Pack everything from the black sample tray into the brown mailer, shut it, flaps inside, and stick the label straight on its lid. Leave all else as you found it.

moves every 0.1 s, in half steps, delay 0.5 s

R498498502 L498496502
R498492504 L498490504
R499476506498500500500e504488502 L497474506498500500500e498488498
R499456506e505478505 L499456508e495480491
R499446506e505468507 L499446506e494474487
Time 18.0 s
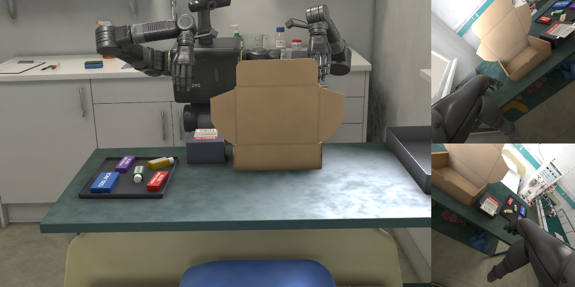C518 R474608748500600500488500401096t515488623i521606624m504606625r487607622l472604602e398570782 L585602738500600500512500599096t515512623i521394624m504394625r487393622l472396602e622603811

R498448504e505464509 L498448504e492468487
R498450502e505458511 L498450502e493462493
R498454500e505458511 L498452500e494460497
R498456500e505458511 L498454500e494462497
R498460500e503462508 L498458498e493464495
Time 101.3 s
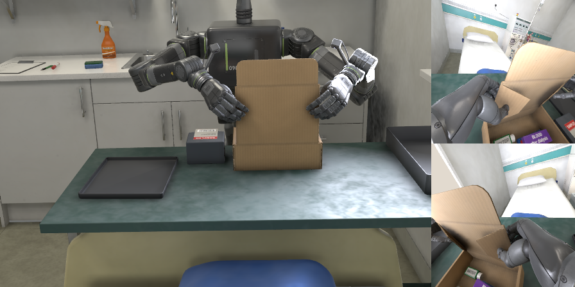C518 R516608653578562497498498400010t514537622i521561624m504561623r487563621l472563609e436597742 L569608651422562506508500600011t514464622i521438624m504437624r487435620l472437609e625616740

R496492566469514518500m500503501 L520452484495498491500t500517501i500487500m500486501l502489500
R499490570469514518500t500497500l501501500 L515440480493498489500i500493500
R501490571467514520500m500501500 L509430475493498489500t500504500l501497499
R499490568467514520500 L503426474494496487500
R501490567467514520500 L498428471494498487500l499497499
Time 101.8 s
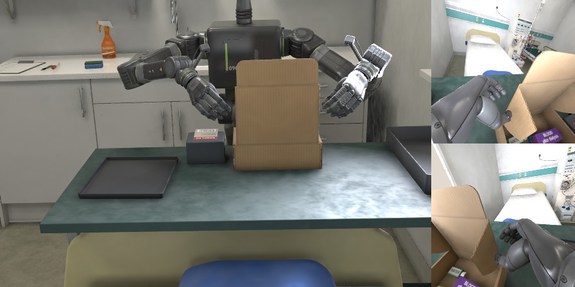C518 R505608658571568484493484402038t515522624i521574625m504575625r487576621l472578610e424596749 L579605649424565504507502600044t515482624i521422625m504422625r487421622l472420610e628612740

R506490561467514520500e499524510 L494428471494498487500
R517490553467514520500 L488432470494498487500
R536492535469514520500 L476436467492496487500
R554490521469514520500 L464442463492496485500
R567490513467514520500 L454450466492496485500
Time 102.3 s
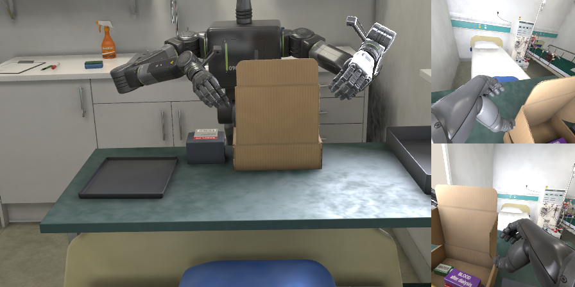C518 R504606674556571457486457411044t515517624i521576625m504577625r487577621l473580609e416602757 L583590643430572499506506600068t515495624i521412625m504411625r487411622l473410609e625601734

R569488509467514520500e583522452 L449458473492496485500
R572490507467516520500e587516455 L442464480490496485500
R570490505467516520500e586512459 L437470488490496485500
R569492499467514520500e585510465 L428482497490496485500
R564492486469514518500e580504470 L421492506492496485500
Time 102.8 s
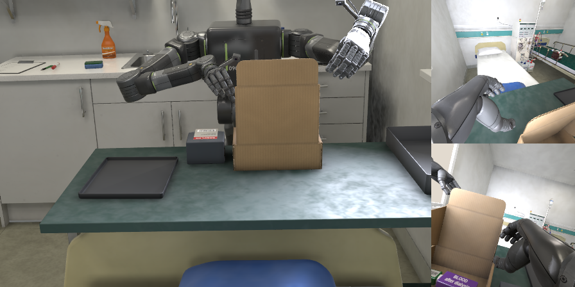C518 R512603682537564432486432428044t515517624i521576625m504577625r487577621l473580609e421609755 L578575633439579494505511599068t515495624i521412625m504411625r487411622l473411609e615584727

R553488452471514518500e572492473 L418498510492496485500
R539488420474512517500e562484476 L418498512492498485500
R529490403474510515500e555482479 L418500510492498485500
R523492402478508513500e555482483 L418498510492498485500
R513494417487506508500e544484488 L418496512492496485500
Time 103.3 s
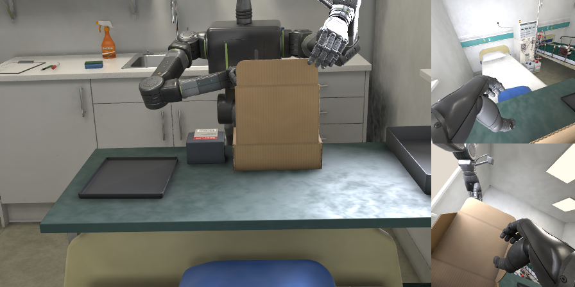C518 R529601682517547413492413451044t515517624i521576625m504577625r487577621l473580609e442613744 L563569629451586486504519598068t515495624i521412625m504411625r487411622l473411609e605576723

R502498438e527488491 L424496514492496485500
R496502467498500500500 L449496524
R495506489 L478498533
R498508500 L499496536
R500508502 L504496535500500500500e524506503
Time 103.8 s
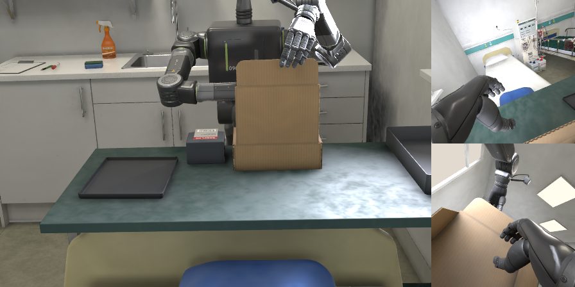C518 R537598660503529404501404471044t515517624i521576625m504577625r487577621l473580609e458610738 L543569631462590478504525597068t515495624i521412625m504411625r487411622l473411609e596577721

R500510500 L502498533t500502500
R498510500 L500500534
R496512498m500501501 L497504536500500498500t500505500
R496512498 L497508536501500496500t500506500
R494514497 L498512534503500492500t500508499
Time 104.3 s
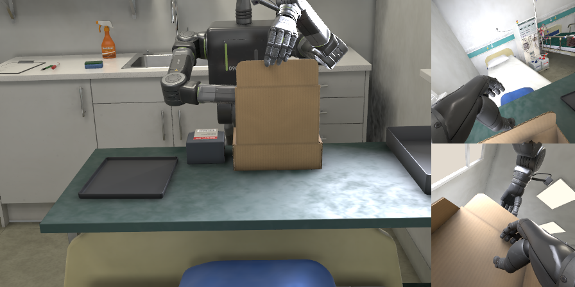C518 R538600654502527404501404473044t515517624i521576625m504576625r487577621l473580609e462609737 L535569637468591475504528596066t515493624i521412625m504411625r487411622l473411609e594578721

R496514498 L498518534505498491500t500509499
R495514495m500501502 L498522532505498491500t500509499
R495514495 L496526528506498489500t500510499
R495512495 L497530524507498489500t500511499
R497512496 L495532520509498489500
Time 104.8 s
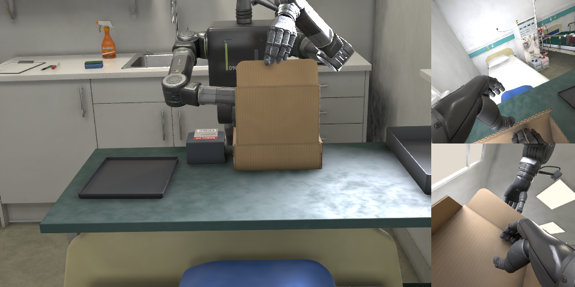C518 R538602655502526404501404474044t515517624i521576625m504577624r487577621l473580609e462610738 L536570645469592475504528596064t515491625i521412625m504411625r487411622l473411609e599580722

R497512496m499500501 L496536516510498487500t500512499
R497514496m499499501 L494538513510498485500t499512499
R494512497 L493538507512498483500
R496512499 L494536503514498484500t499510499
R496516514m500500501 L494534501516498484500t499507499
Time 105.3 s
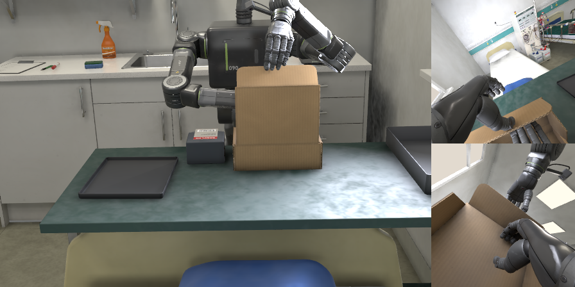C518 R538604655502526404501403474045t515517624i521576625m504578625r487577621l473580609e463612738 L536576651478595479504523597065t516492624i521412625m504411625r487411622l473411609e601582722

R498518530e491510505 L496532503518500484500
R499518558e483514508 L497528506520500484500t500502500
R499514583m501500499e480520512 L497524508520500486500t500497501
R501508599e480526516 L497520508517500492500t499494501
R503502599e486524514 L499516506515500496500t499492501
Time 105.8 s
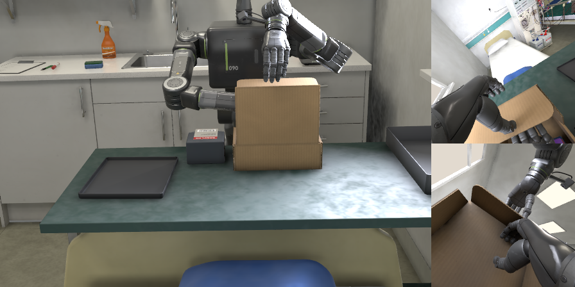C518 R538607655502527404501404473044t515517624i521576625m503576626r487577621l473580609e463613739 L536585653490599488504512599073t515500624i521412625m504411625r487411622l473410609e598582721

R501498567e493514509 Lt500491501
R500498530 Lt500491500
Lt500491500
hold
Lt499494500
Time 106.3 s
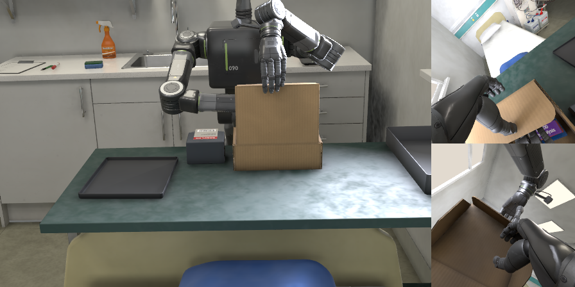C518 R538611673503527404501404473044t515517624i521576625m504577626r487577621l473580609e459618741 L535591655500600505505495600076t515503624i521412625m504411625r487411622l473410609e591580720

hold
R495498507 L500502502500500500500t500492501i500503500m500503500r500502500l500502500
R474500531502500500500 L501510508506500501500i500505500m500508500r500508500l500504500
R446504558504502501500 L500518516514500500500i500505500m500506500r500510500l500503500
R426506571506502499500e430512523 L499522522516500498500i500505500m500505500r500505500l499500499
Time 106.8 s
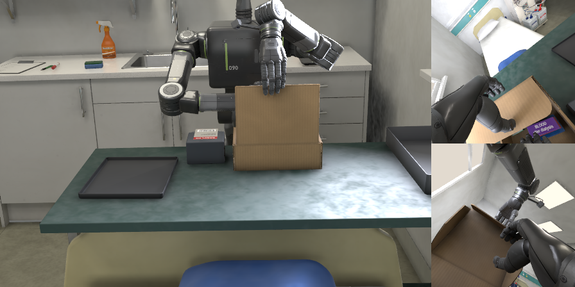C518 R538611678502527404501404473044t515517624i521576625m504577625r487577621l473580609e458620742 L536592655501600507505493600069t515496624i521412625m504411625r487411622l473410609e590579720

R420510570506502499500e426508527 L497524526516502498500t499496500i500505500m500504500r500503500l499497498
R420516560506504501500e425506533 L498522528510502499500i500505500
R416524554508504501500e424506541 L500522530508500501500t501494500i500502500m500501500r500504500l499501498
R413528549508504499500e421504546 L502520531t501494500i500501500l499504498
R411530547508504499500e419502550 L502520531498500500500
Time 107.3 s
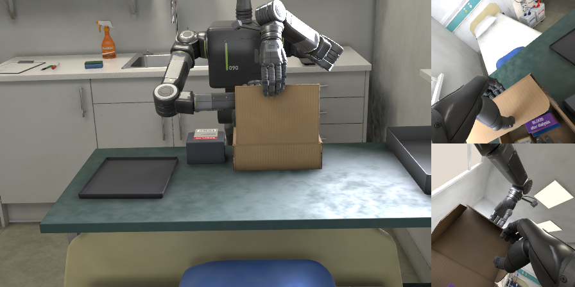C518 R530612688502530405501405470044t515517624i521576625m504577625r487577621l473580609e449622746 L536594658501599515504485599057t515490625i521417625m504418626r487420622l474418611e589580720

R411530547508504501500e422498557 L501522536484500500500r500501500
R413530547508504501500e422492560 L502526547472500500500e557542511
R415528548508504499500e425486565 L503530553464500501500
R420526544508504499500e429482563 L503534553460500501500t501492499i500504500m500504499l500501500
R448518530506504501500 L504538551460500501500l500502500
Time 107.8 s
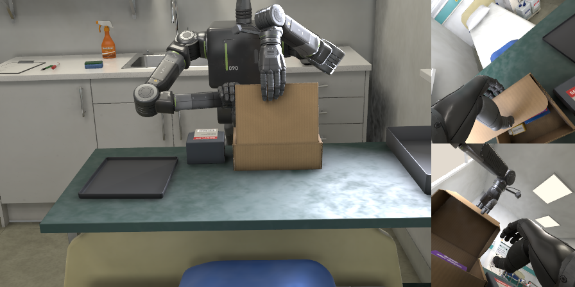C518 R509618701500536407499407464044t515517624i521576625m504577625r487577621l473580609e430623756 L536599665501598520505480598054t514490625i521420625m504420626r487422622l473421609e592584721

R480506512 L502542547461500503500
L503544543461500503500
R502498498 L503548539461500503500
L501550536462500501500
L502548533464500501500m500502500
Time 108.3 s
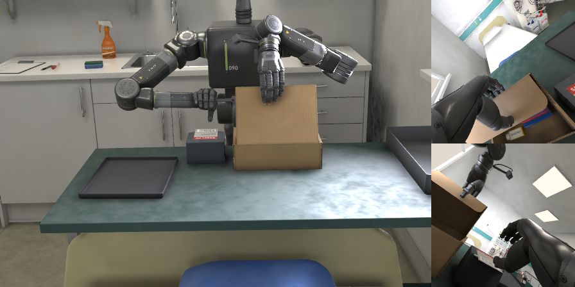C518 R490625712497542409498409458044t515517624i521576625m504577625r487577621l473580609e415620769 L536605675500600493505507600054t514489624i521420625m504420625r487422622l472422609e604592723

L501534520476500501500r500501500
hold
hold
Lr500502500
hold
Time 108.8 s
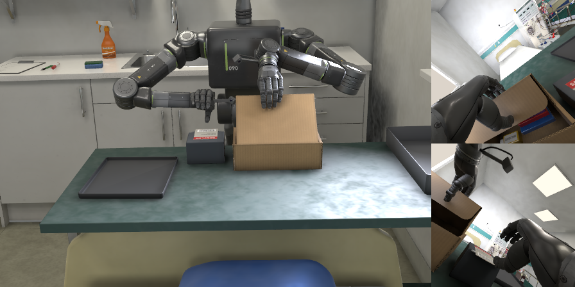C518 R489626712496542409498409458044t515517624i521576625m504577625r487577621l473580609e413620771 L537615684498592460504540592052t514488624i521421625m504421625r487422622l472423609e613604729

L500502498
hold
R502500500
hold
R502500500
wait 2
L501516504488500500500
L500532512478500501500t500494500e512522516
L502542516472500500500
L502540514476500501500
R500500500 L501528510498500500500t500492500i500504500m500503500l500502500
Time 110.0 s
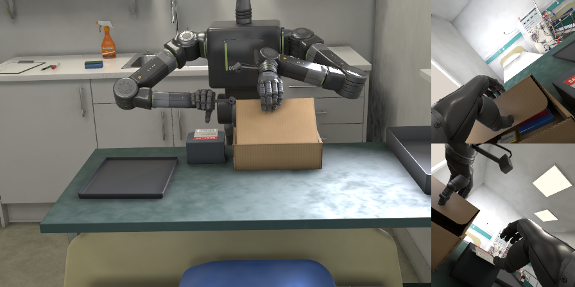C518 R489626712496542409498409458044t515517624i521576625m504577625r487577621l473580609e413620770 L537617686498588453504547588051t514488624i521421625m504421625r487423622l472424609e615608731

L499514504522500499500
L500504498538500499500r500502499
L500506498543500497500
L500508498543500497500r500501500e490480487
L500510498543500497500e488480486
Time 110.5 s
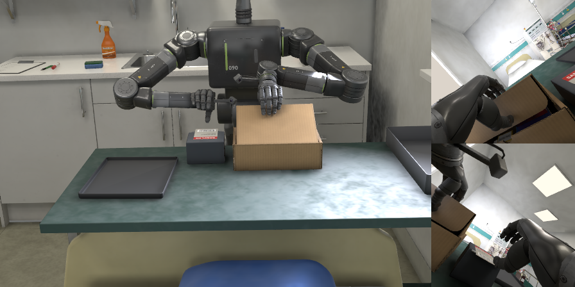C518 R489626712496542409498409458044t515517624i521576625m504577625r487577621l473580609e413620771 L537623688497579439504561579051t514488624i521422625m504421625r487423622l472424609e618613734

L501512496543500497500t500496499i500501499m500501500
L501512496542500499500t501497500i500499500m500501500
L501512494542500499500t501499500
L501512492542500499500
L501510492538500499500t501500500
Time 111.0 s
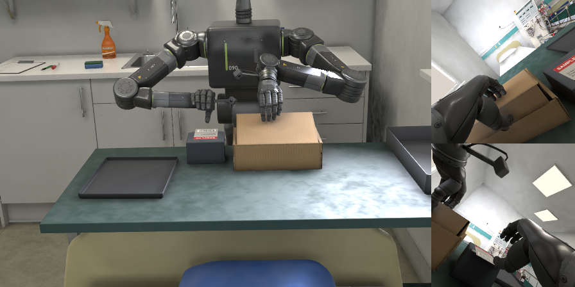C518 R489626712496542409498409458044t515517624i521576625m504577625r487577621l473580609e413620771 L537627690499594466505534594047t514486625i521424626m504423625r487425621l472425609e615610732

L501510494533500498500t500498500m500499500r500496500l500494500
L501506496520500499500t500501500i500497500m500498500
L500502500
Lt500501500i500496500
hold
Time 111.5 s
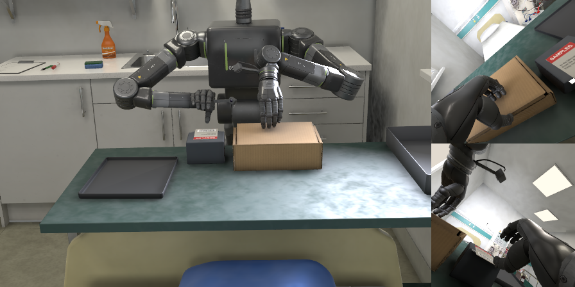C518 R489626712496542409498409458044t515517624i521576625m504577625r487577621l473580609e413620771 L537630690500600498505502600045t515484624i521424625m504424625r487425622l472425609e611608730

Li500496500
hold
R500502500t500503500i500498500m500497500r500498500l500499500 L502496500t500496500i500501500m500502500r500503500l500504500
R501518496t500505500i500496500m500495500r500496500l500496500 L502484500t500494500i500504500m500505500r500505500l500506500
R501534492m500495500r500496500 L506468497500502500500r500505500
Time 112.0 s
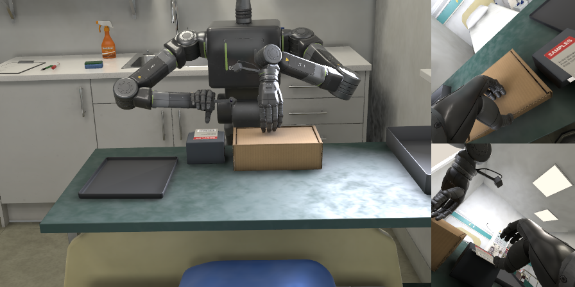C518 R489626712496542409498409458044t515517624i521576625m504577625r487577621l473580609e413620771 L537631689501599514505486599047t515485624i521423625m504422625r487422622l472420609e609608728

R501544490t500504500i500496500m500495500r500496500l500496500 L515466490498514502500t500496500i500504500m500504500r500504500
R500540488t500504500i500496500m500495500r500496500l500496500 L526474483494526503500t500499500i500501500m500499500
R500532482i500496500m500495500r500496500l500496500 L535484476494534503500t500493499i500503500m500501500
R501518476t500504500i500496500m500495500r500496500l500496500 L538486475494536503500t500499499i500500501m500500501
R502510472t500504500i500496500m500495500r500496500l500496500e504494486 L540488473493538505500t500494499i500503500m500503500
R502504472t500504500i500496500m500495500r500496500l500495500 L540488473493538505500t500503500i500501500m500501500e548492522
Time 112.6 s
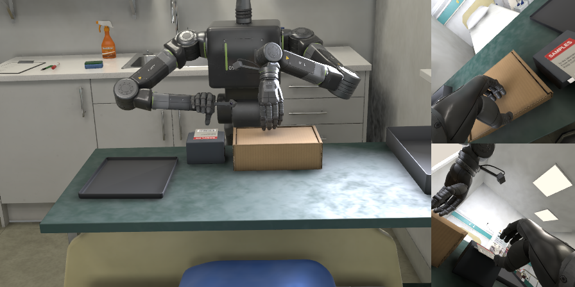C518 R489630711496542409498409458037t515521624i521573625m504572625r487574621l473577609e413621771 L537629689501599514505486599040t515480625i521424625m504426625r487426622l472425609e609607728

R500502482t500504500i500496500m500495500r500496500l500495500 L540488471493538505500
Rt500504500i500496500m500495500r500496500l500495500 L538488473493538505500
Rt500504500i500496500m500494500r500496500l500494500 L538490473493538505500
Rt500504500i500496500m500494500r500496500l500494500 L538490473494538503500
Rt500504500i500496500m500494499r500496500l500494500 L540488473494538503500
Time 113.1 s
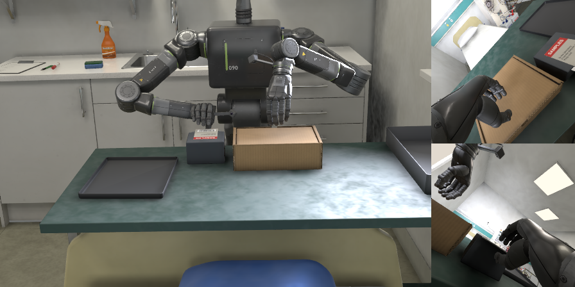C518 R489637705496542409498409458025t515526624i521567625m504565626r487568621l472571609e415623771 L545624683501600509532491594033t515476624i521427626m504427626r487428622l472425609e618605732

Rt500504500i500496500m500494499r500496500l500494500 L540488473493538505500
Rt500504500i500496500m500499499r500496500l500494500 L538488473493538505500
R500496502t500504500i500496500r500496500l500494500 L538490473494538503500
R500488502t500505500i500496500r500496500 L538488471492538503500
R500474502t500505500i500496500r500496500 L536490474492534503500
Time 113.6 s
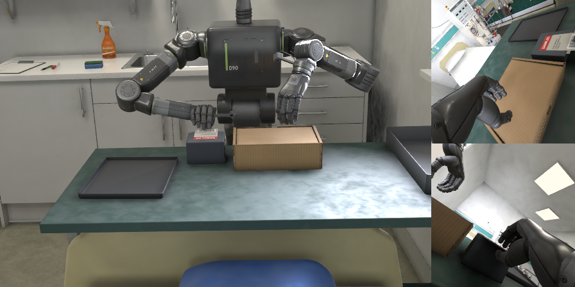C518 R489637703496542409498409458012t515532624i521561625m504557626r487562621l472562610e415622770 L554622675500600504561497579035t515478624i521428625m504428625r487428622l472425609e627603736

R498462498t500505500i500495500r500496500 L524492485496522503500
R499450494t500504499i500498499m500499500r500495500l500499500 L509496495498510502500
R499436492t501510496i499495498m500497499r500496500l500498500e492470487 L500496502
R499424490t501516493i499492496m500495498e492464481
R506420487t501516493e499464476
